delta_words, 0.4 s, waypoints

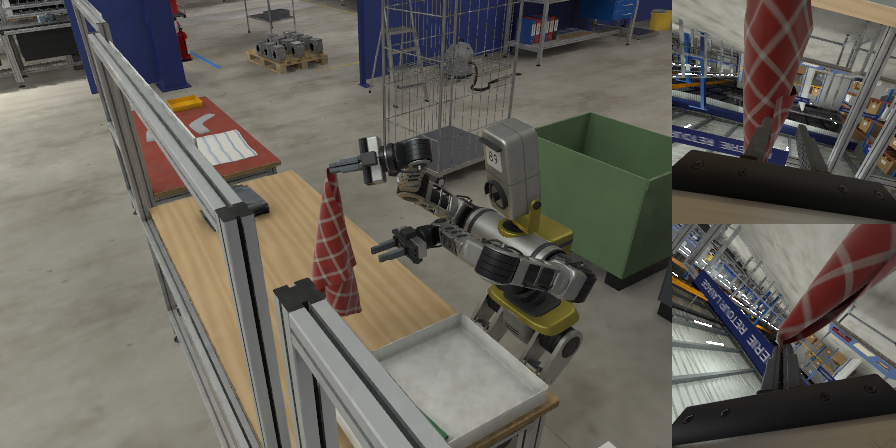R -36 547 1194, -97 20 15, 8 82 -56, 2. L 70 826 1216, -91 5 -41, 41 0 -91, 34. Base. Camera 1977, -3 51 86, 100 6 0

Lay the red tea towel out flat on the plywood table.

R right 0 close 1 L left 69 down 10 near 35 B500500500
